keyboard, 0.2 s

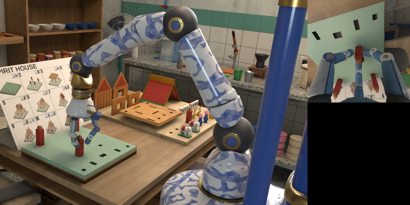R -204 470 1007, -1 100 0, -97 -1 -24, 28, tips 0 -23 146, 20 10 146, -19 10 146. Base. Camera 555, 2 30 95, 100 -8 0

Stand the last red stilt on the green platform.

> r12 z4
